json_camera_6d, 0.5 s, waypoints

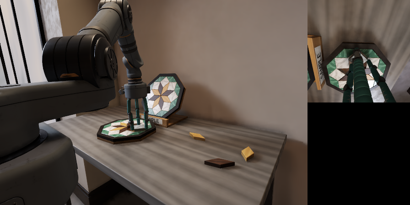R -70 108 810, 7 97 22, 15 20 -97, 58. Base. Camera 317, -6 -98 -21
{"arm": {"position": [-0.070, 0.108, 0.810], "rotation": [0.987, -0.098, 0.129, 0.147, 0.205, -0.968], "gripper": 0.058}, "base": [0.000, 0.000, 0.000]}

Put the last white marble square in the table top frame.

{"arm": {"position": [-0.067, 0.114, 0.809], "rotation": [0.987, -0.098, 0.129, 0.147, 0.206, -0.967], "gripper": 0.055}, "base": [0.000, -0.001, 0.000]}
